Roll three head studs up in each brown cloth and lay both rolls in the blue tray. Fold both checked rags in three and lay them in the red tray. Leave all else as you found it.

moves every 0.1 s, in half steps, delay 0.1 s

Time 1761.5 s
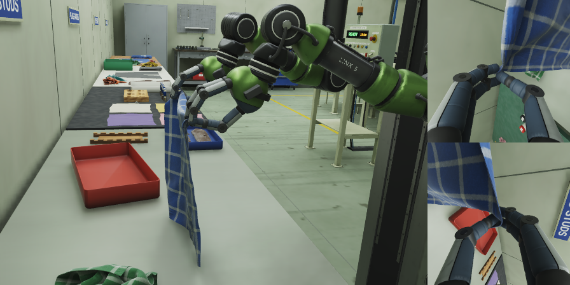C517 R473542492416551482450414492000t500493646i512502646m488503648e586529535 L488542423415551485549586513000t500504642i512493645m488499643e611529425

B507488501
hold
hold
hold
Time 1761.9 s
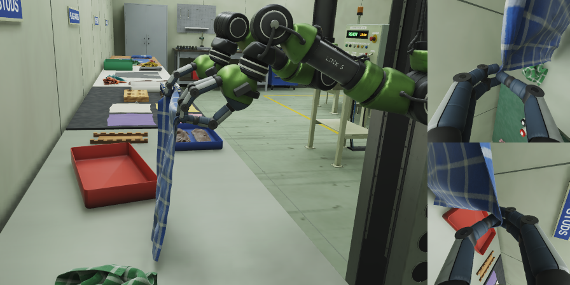C517 R471541494415550482451413491000t500493646i512502646m488503648e581529541 L486541426415550485549586514000t500504642i512493645m488499643e606529431

hold
R491504508500500500500
hold
hold
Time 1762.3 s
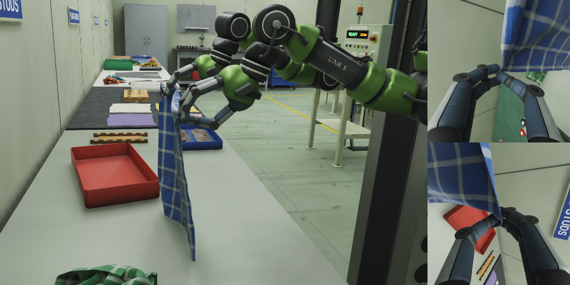C517 R470541494415550482451414491000t500493646i512502646m488503648e580529540 L486541426415551485549586514000t500504642i512493645m488499643e605529431

hold
hold
hold
hold
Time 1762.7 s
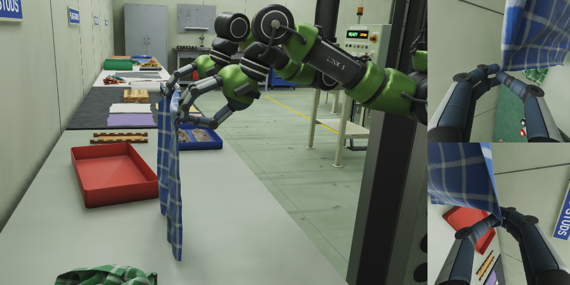C517 R471541494415550482451413491000t500493646i512502646m488503648e581529541 L486541426415550485549586514000t500504642i512493645m488499643e606529431

hold
hold
hold
hold
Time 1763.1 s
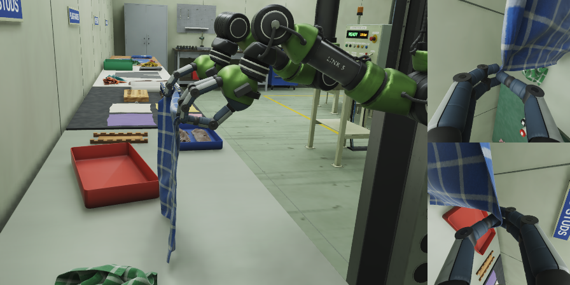C517 R470541494415550482451413491000t500493646i512502646m488503648e580529540 L486541426415551485549586514000t500504642i512493645m488499643e605529431

hold
hold
hold
hold
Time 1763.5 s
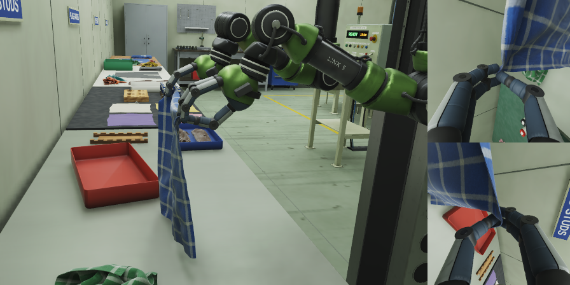C517 R471541494415550482451413491000t500493646i512502646m488503648e581529540 L486541426415550485549586514000t500504642i512493645m488499643e606529431

hold
hold
hold
hold
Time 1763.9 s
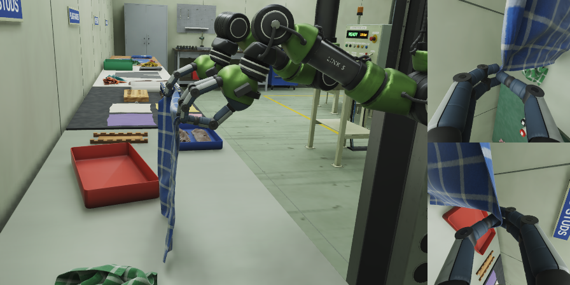C517 R471541494415550482451413491000t500493646i512502646m488503648e581529540 L486541426415550485549586514000t500504642i512493645m488499643e606529431

hold
hold
hold
hold
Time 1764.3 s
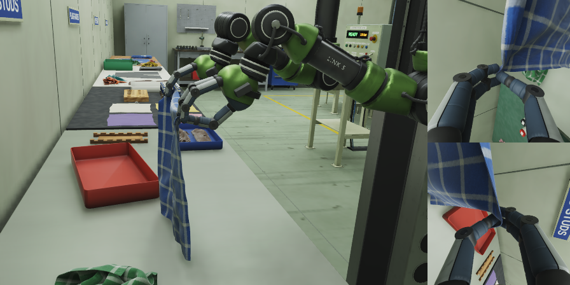C517 R471541494415550482451413491000t500493646i512502646m488503648e581529540 L486541426415550485549586514000t500504642i512493645m488499643e606529431

hold
hold
hold
hold
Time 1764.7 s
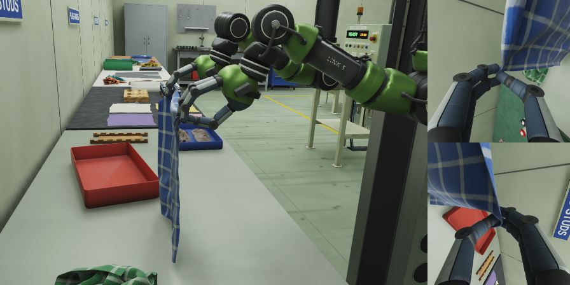C517 R471541494415550482451413491000t500493646i512502646m488503648e581529540 L486541426415550485549586514000t500504642i512493645m488499643e606529431

hold
hold
hold
hold
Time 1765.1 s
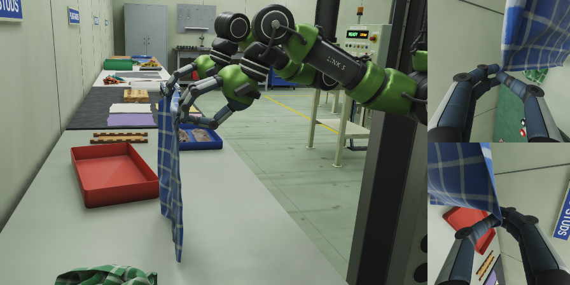C517 R471541494415550482451413491000t500493646i512502646m488503648e581529540 L486541426415550485549586514000t500504642i512493645m488499643e606529431

hold
hold
hold
hold
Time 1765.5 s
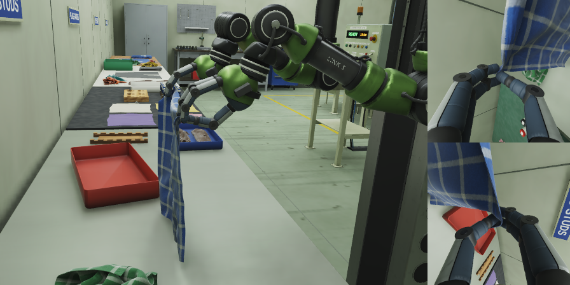C517 R471541494415550482451413491000t500493646i512502646m488503648e581529540 L486541426415550485549586514000t500504642i512493645m488499643e606529431

hold
hold
hold
hold
R500498500500498500500 L500498500
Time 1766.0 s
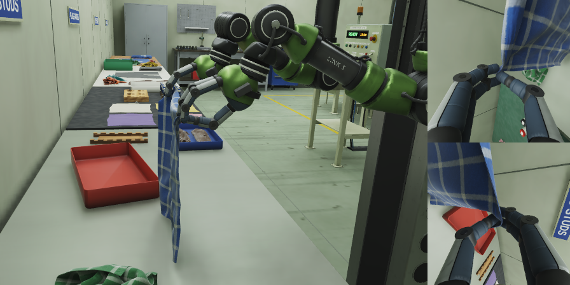C517 R471541494415550482451413491000t500493646i512502646m488503648e581529540 L486541426415550485549586514000t500504642i512493645m488499643e606529431

R497500501 L498500499500502500500
R497500501500494500500 L496500499497504501500
R497502501500494500500 L496502499497506501500
R499504502500494500500 L498504499498506499500
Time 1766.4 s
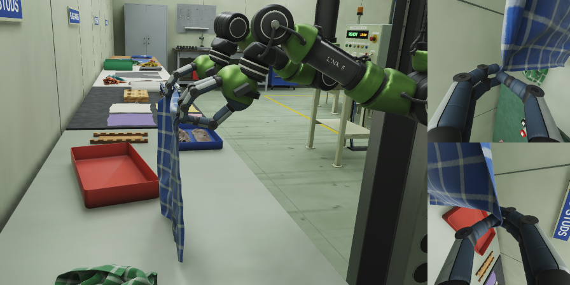C517 R470541494416550480451413490000t500493646i512502646m488503648e580529540 L485541426415550486549586513000t500504642i512493645m488499643e605529431

R504508501499494497500 L504508501499506497500
R513514504499496496500 L512514502501504496500
R522518505500498494500 L522518505501502496500
R531524508502500494500 L530524506502500494500
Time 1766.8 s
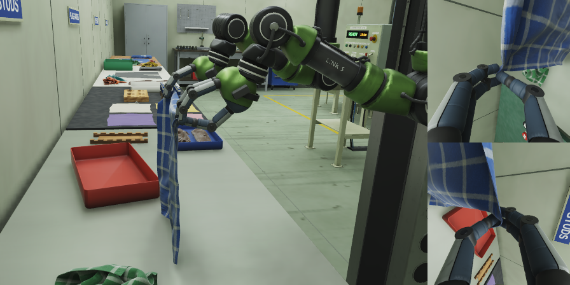C517 R470543494417551478450414489000t500493646i512502646m488503648e581529540 L485543426415551488550586511000t500504642i512493645m488499643e605529431

R535526507502500494500 L537528508500500494500
R539530509503500492500 L539530509501500492500
R541532509503500492500 L541532509501500490500
R543534510501500490500 L543534510503500491500
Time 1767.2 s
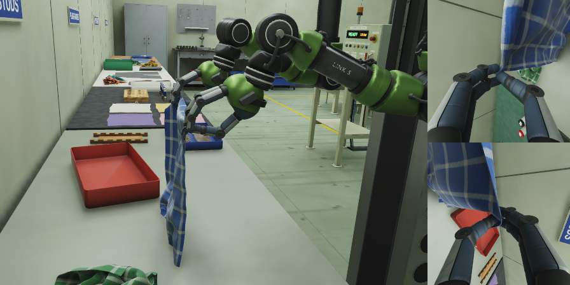C517 R475547495419554478447416488000t500493646i512502646m488503648e584528542 L490547427416554489553584511000t500504642i512493645m488499643e610528431

R547538511501500490500 L546536509504500489500
R549538510502500488500 L549538510504500489500
R553540511504500489500 L553540511502500488500
R555542512504500489500 L555542512502500488500
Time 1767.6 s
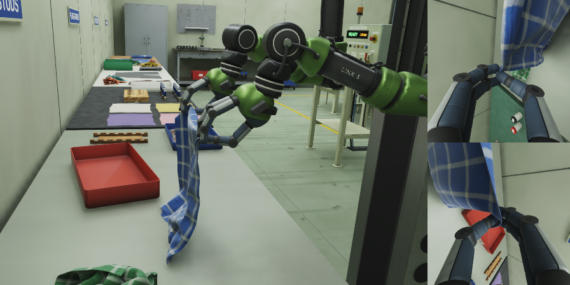C517 R483553497422559479442419488000t500493646i512502646m488503648e590528546 L498553428420559490558580513000t500504642i512493645m488499643e616527431

R555544512502500488500 L555544512502500488500
R555544512502500488500 L555544512502500488500
R555546512502500486500 L557544512502500486500
R557546512503498484500 L557546512502500486500
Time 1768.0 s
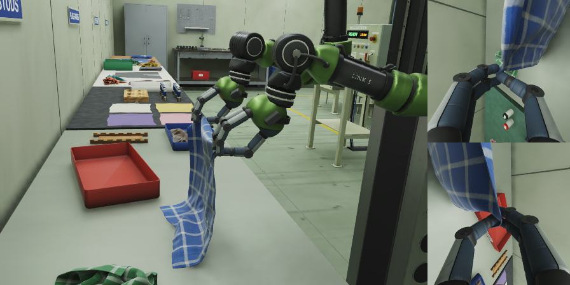C517 R490560498425564480438423487000t500493645i512502646m488503648e595527548 L505559430424564490562577514000t500504642i512493645m488499643e621527430

R559548513503498484500 L557548512505500485500
R559548513503500484500 L559550513505500485500
R559550513503500484500 L559550513505500485500
R559548513503500484500 L559550513502500486500
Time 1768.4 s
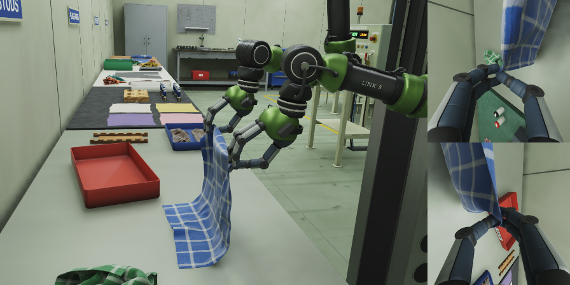C517 R499567500431570481432428485000t500493645i512502646m488503648e599525552 L514567432429570491568572515000t500504642i512493645m488499643e627525430

R559550513505500485500 L559548513502500486500
R559548513505500485500 L559548513503500484500
R559550513503500484500 L559548511503500484500
R559548513503500484500 L559550511504500482500
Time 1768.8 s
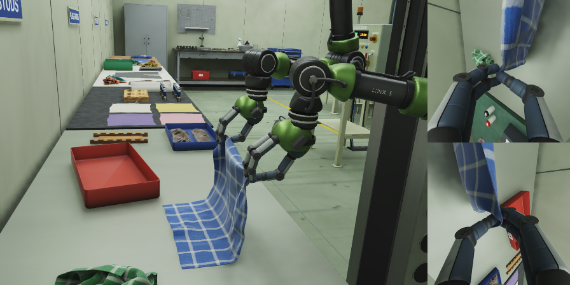C517 R509576503438576483426435484000t500493645i512502646m488503648e604524556 L524576434435576493574565517000t500504642i512493645m488499643e633523428

R559550513503500484500 L559550513504500482500
R559548513504500482500 L559548513504500482500
R557546512504500482500 L559546513503500484500
R557542512504500482500 L555542512503500484500
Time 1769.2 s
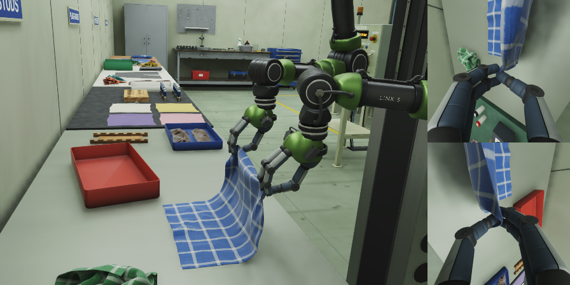C517 R517583504443581484421441483000t500494645i512502646m488503648e606522558 L532583436442581494579558518000t500504642i512493645m488499643e636522427

R553538511503500484500 L553538511503500484500
R549534510502500486500 L549534510504500487500
R547534511502498488500 L547532509504500489500
R545532511501498490500 L546532509503500491500
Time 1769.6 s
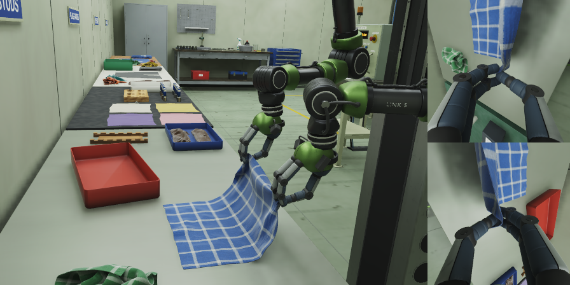C517 R525589506451586486416449482000t500494645i512502647m488503648e608521560 L541589438448586495584551519000t500504642i512493645m488499643e639521426

R543528510503500491500m500479489 L543530510501500490500
R541526509503500491500 L541526509501500490500
R539524509503500491500 L539524509503500491500
R537524508501500490500 L537522508503500491500
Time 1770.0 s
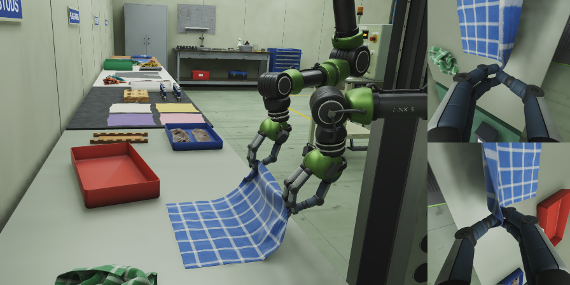C517 R532594508455588487414453481000t500494645i512502647m488503648e609520563 L547594439453588496586547519000t500504642i512493645m488499643e642519424

R535520507501500492500 L535520507503500491500
R530516506501500492500 L530516506
R522510505 L522512505500502494500
R514506502501500496500 L514506502
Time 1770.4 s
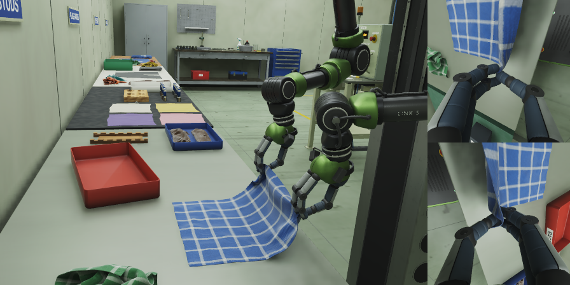C517 R538598509460591487411458481000t500494645i512502647m488503648e610519565 L553597441457590498588542520000t500504642i512493645m488499643e643518423

hold
L502502501501500498500
L500500500
hold
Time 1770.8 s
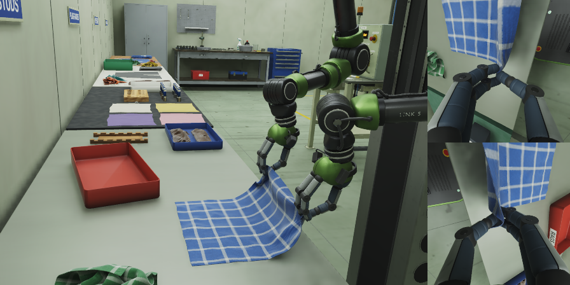C517 R540598509461591488411459480000t500494645i512502647m488503648e610519566 L555598441459591498589541519000t500504642i512493645m488499643e644518423

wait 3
R498500499
L498500499
hold
hold
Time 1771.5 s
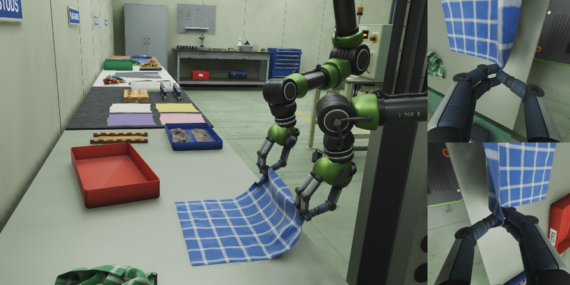C517 R540598509461591488411459480000t500494645i512502647m488503648e610519566 L555598441459591498589540519000t500504642i512493645m488499643e644518423

hold
R496502501501500498500 L498502499
R494502500 L494502498501500498500
R488504498501500496500 L489504496501500496500
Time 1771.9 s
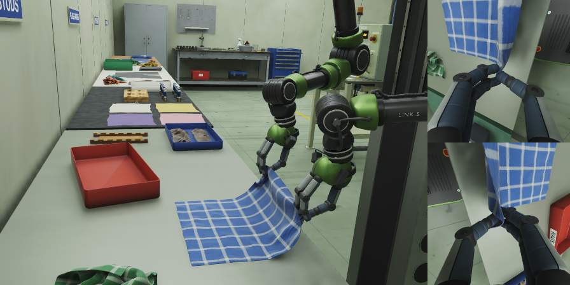C517 R539599509461591488411460480000t500494645i512502647m488503648e610519565 L554598441459591498589540519000t500504642i512493645m488499643e643518423

R484504497502500494500 L484504497
R478506495502500494500 L480508496502498494500
R477508494503500492500 L477508494502498494500
R473510493503502492500 L473510493503498492500
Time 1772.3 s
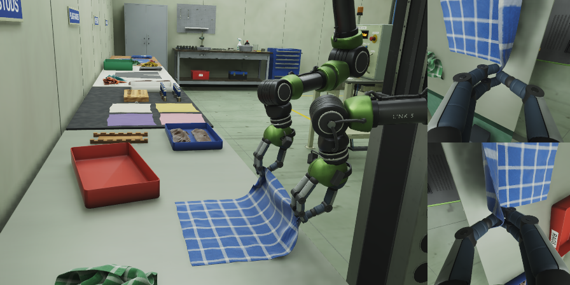C517 R537599509464592489410462480000t500494645i512502647m488503648e609521562 L552599440461592499590538520000t500504642i512493645m488499643e641520425

R471510492501502492500 L471510492503498492500
R466512493501504492500 L465512493503496492500
R463514492501506492500 L463516492501494492500
R459516491503506492500 L459516491501492490500
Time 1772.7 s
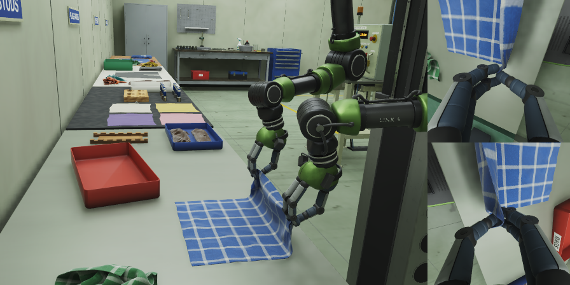C517 R532601508468594490408466481000t500494645i512502647m488503648e605523557 L547601439465594499591534522000t500504642i512493645m488499643e635522428

R459518491503508491500 L459518491501492490500
R459520491504508489500 L459518491503492491500
R459520491502508488500 L459520491504494489500
R461520491502506488500 L459520491504494489500
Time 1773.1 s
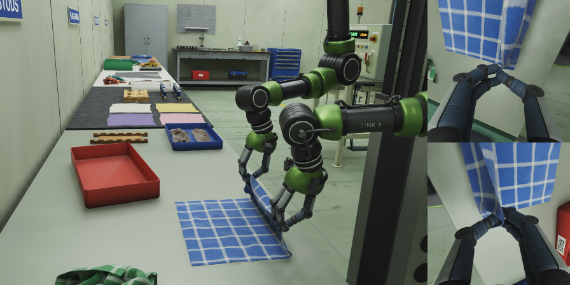C517 R526604506472596492405471484000t500494645i512502647m488503648e598526551 L541604438470595499592529526000t500504642i512493645m488499643e626525430

R461522491502506488500 L461522491504494487500
R463524492502506486500 L463522492504494487500
R465524493502508486500 L465524493504492487500
R466524493501508485500 L466524493504492487500
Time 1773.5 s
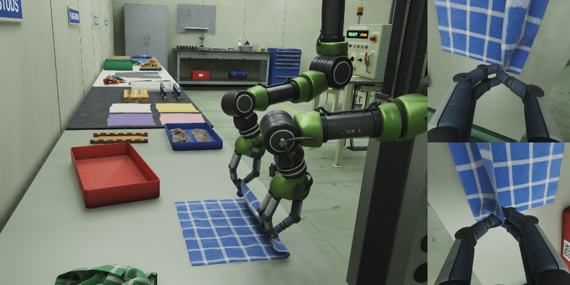C517 R520608505479598494403478487000t500494645i512502647m488503648e590528545 L535608436477597500593522530000t500504642i512493645m488499643e616528431

R470524494501508485500 L471524492504492487500
R472524495500506487500 L475524494504494487500
R475524494502506488500 L477524494504494489500
R478522495502506488500 L478524495504494489500
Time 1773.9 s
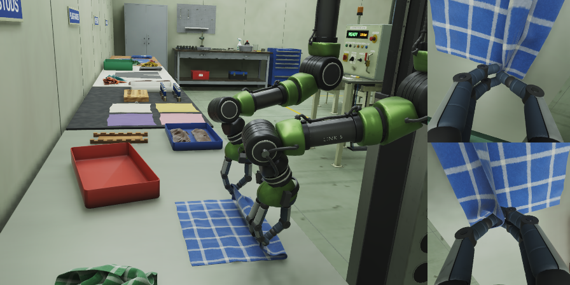C517 R515612504487599495401486492000t500494645i512502647m488503648e579529540 L530612435485599502593514534000t500504642i512493645m488499643e604529431

R482522496502506488500 L482522496504494489500
R486520498500508487500 L487520496504492489500
R488518498500508487500 L489516496504492489500
R492516499500508487500 L491514497504492489500
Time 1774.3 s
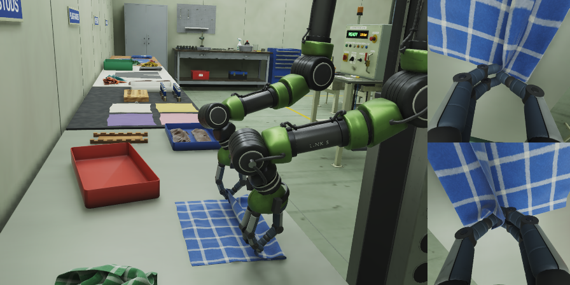C517 R512616503493600496400492495000t500494645i512503647m488503648e574529537 L527615435490599504592508537000t500504642i512493645m488499643e598529431

R492512499500506487500 L492514499506494489500
R496510499501506490500 L494512500505494491500
R498508499501504492500 L498508499
L500504500501498496500
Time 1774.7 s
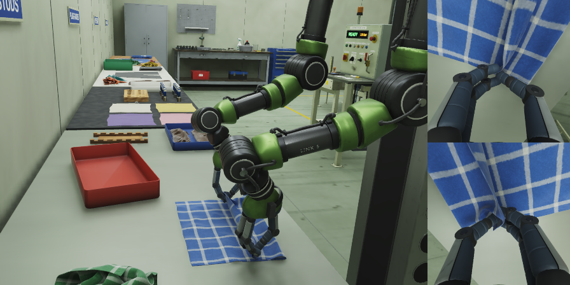C517 R511618503499600497400499498000t500494645i512503647m488503648e568528535 L526618434496600506591502541000t500504642i512493645m488499643e592528430

hold
hold
hold
hold
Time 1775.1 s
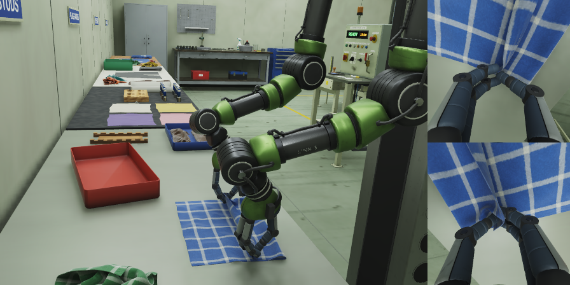C517 R511618503500600497400500499000t500494645i512503647m488503648e567528534 L526618434497600506591500541000t500504642i512493645m488499643e591528430

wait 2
R504498501499500502500 L504498499
R508496503499498504500 L508496501499502502500
R515496505500496506500 L515496501499504504500
R518496508500494506500 L520496502498506506500
R520498509501492504500 L522500503499508504500
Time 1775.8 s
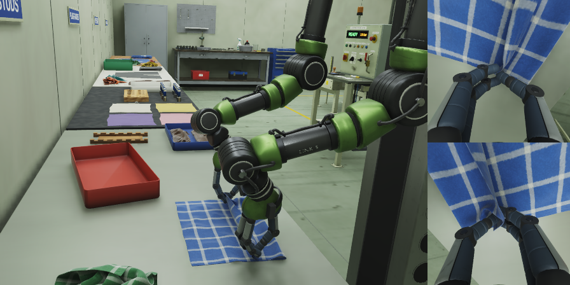C517 R512618503499600496400499498000t500494645i512503647m488503648e568528535 L527618434496600506591501541000t500504642i512493645m488499643e592528430

R520502509499492502500 L520504502499508502500
R515506507500494500500 L518508502501508498500
R513508506501494498500 L513508500
L508506501
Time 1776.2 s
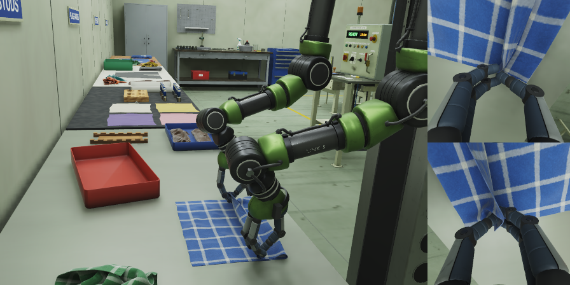C517 R514618504497600496400497494000t500494645i512503647m488503648e572529536 L530618435495600506593503537000t500504642i512493645m488499643e595529431

R506504502
hold
hold
hold
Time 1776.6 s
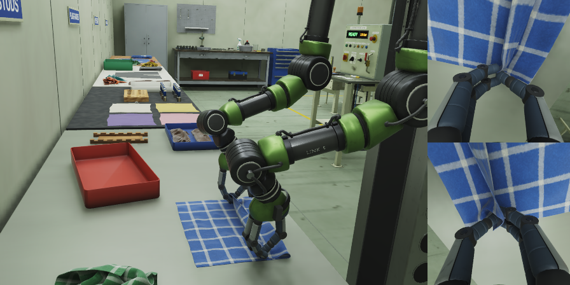C517 R515619505498600497400498493000t500494645i512503647m488503648e572529536 L530619435496600506593502536000t500504642i512493645m488499643e595529431

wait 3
Rt500519490i500486492m500483491 Lt500489494i500512494m500506496
Rt500504496i500501497m500498496 Lt500502499i500501498m500494500
R499498502t500486500i500514500m500513499 L500498500498502499500t500517503i500487501m500486502
R497498503498500499500i500520500m500519499 L498498499t500519504i500483501m500480503
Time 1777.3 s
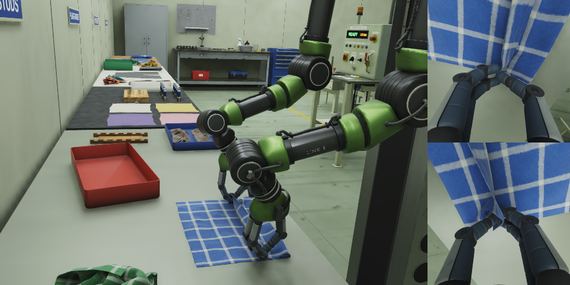C517 R515619505498600497400498493000t500494645i512504647m488504648e571529536 L531619435496600506593502536000t500504642i512492645m488497643e595529431

R493498502t500479502i500520501m500521500 L494498498t500520504i500483502m500482503
R492500499t500488501i500512500m500513500 L492500497t500510502i500491501
R490500499t500494500m500506500 L490500499t500504500
R488498498m500501500 L488500498
